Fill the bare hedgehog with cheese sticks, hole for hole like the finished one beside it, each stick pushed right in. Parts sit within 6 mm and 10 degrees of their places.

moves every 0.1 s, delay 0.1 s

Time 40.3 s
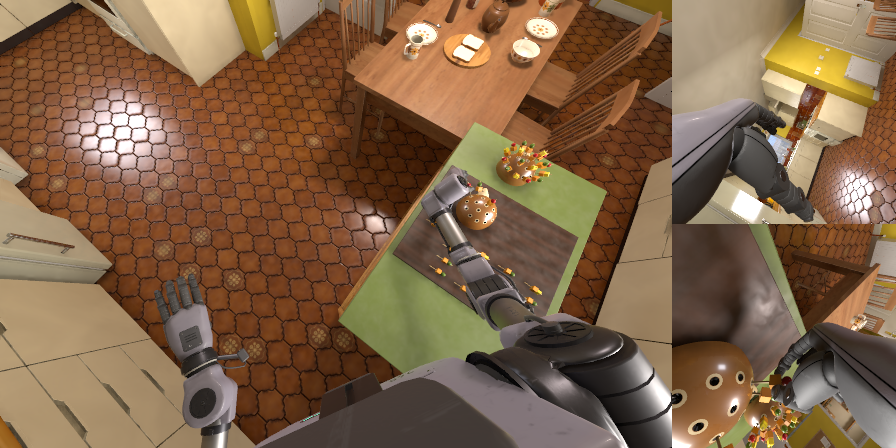C572 R624690350592539505472557577003t515534624i521558625m505545563r488543556l472540551e595645252 L412647251437560549499562422096t515512623i526395624m505394625r484394622l460398603e447626128

R500501499t504516494i499484493
Rt504520493i498480491
R501501498t504522491i498477489
R501502498t505524490i498475488
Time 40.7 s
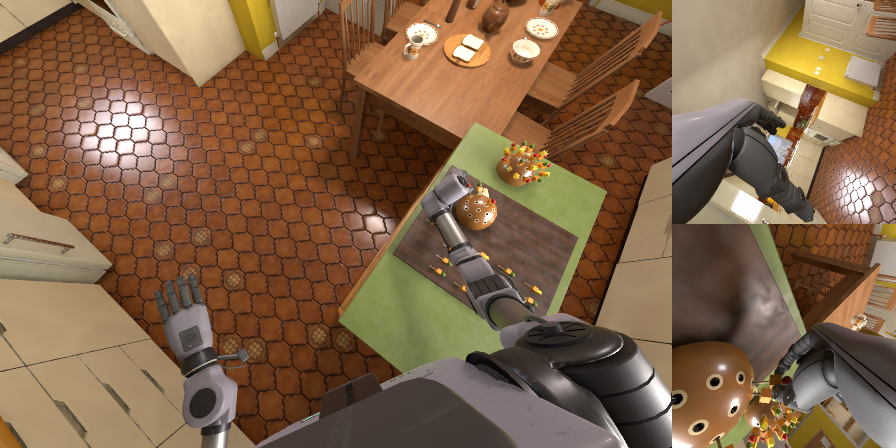C572 R624690349592539505472557577001t514535623i521557625m505545563r488543556l472540551e595645251 L412647251437560549499562422096t515512623i526395624m505394625r484394622l460398603e447626128

R502503497
R502503496
R503503494
R504505493
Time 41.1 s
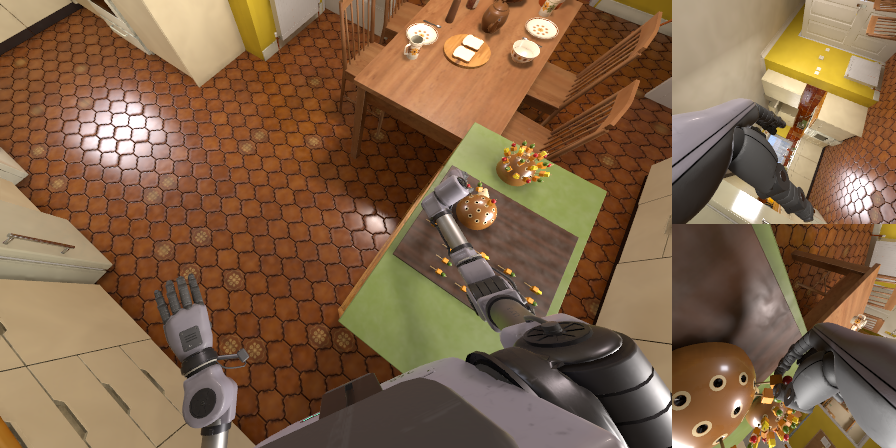C572 R625691349592539506471557577000t514536623i521557625m505545563r488543556l472540551e595645250 L412647251437560549499562422096t515512623i526395624m505394625r484394622l460398603e447626128

R505506492
R506506491
R505505493
hold
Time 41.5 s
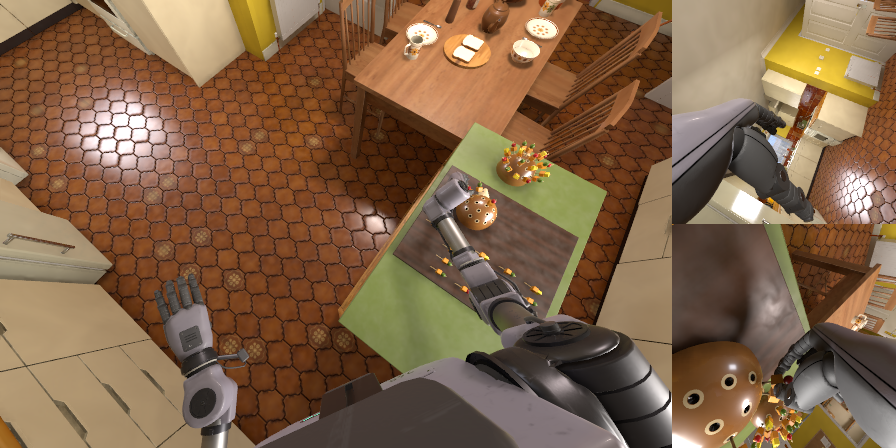C572 R626692347592539506471557577000t513537623i521557625m505545563r488543556l472540551e597645248 L412647251437560549499562422096t515512623i526395624m505394625r484394622l460398603e447626128

hold
R503503495
Rt506516494i498481491
R502502497t502505499i499493498
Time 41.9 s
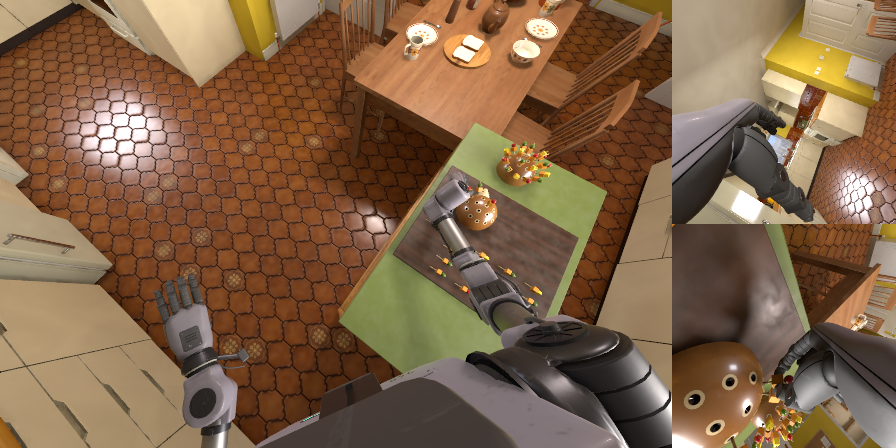C572 R626692347592539506471557577000t513537622i521557625m505545563r488543556l472540551e597645248 L412647251437560549499562422096t515512623i526395624m505394625r484394622l460398603e447626128

R502502498t500499500i500501500
R501501499
R500499501t501499500
Rt501499500i500500499
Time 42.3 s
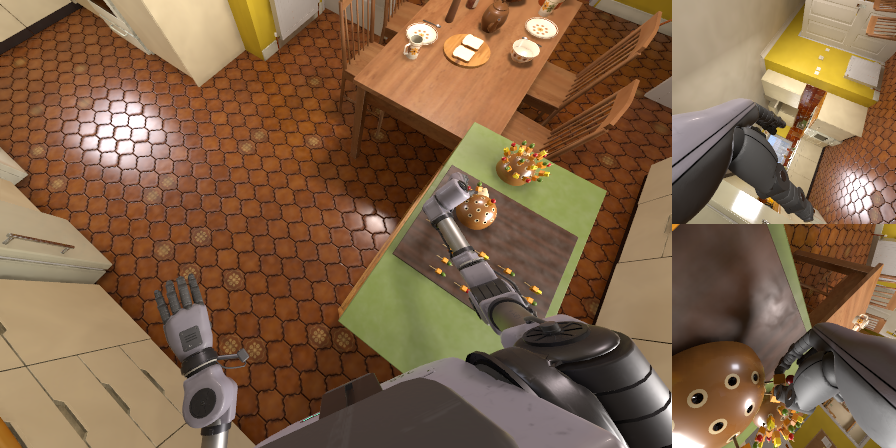C572 R626692347592539505472557577002t512535623i522560626m505545563r488543556l472540551e596645249 L412647251437561549499562422096t515512623i526395624m505394625r484394622l460398603e447626128

R499498502t500497500i500502500
R496497502t501495500i500505500m500499503r500499503l500499502
R493496501t502494501i501506500m500499506r500499505l500499504
R489495501t502496501i500503500r500499505l500499504
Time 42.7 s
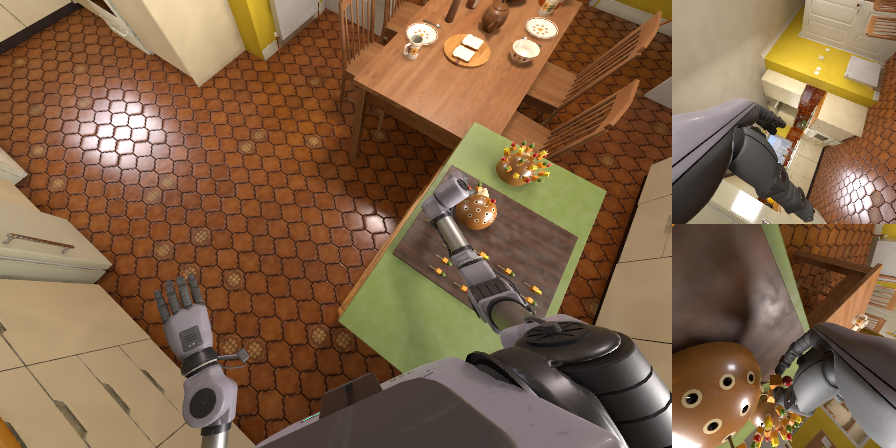C572 R624691347592539505472557577009t513530623i522564625m505544565r488542559l472539552e595645250 L412647251437560549499562422096t515512623i526395624m505394625r484394622l460398603e447626128

R486494500500500501500m500500506r500499505l500499505
R486493498502503505500m500500506r500499505l500499504
R488493495504507509500t501497500i500502500r500499504l500499504
R490495492505510512500m500500503
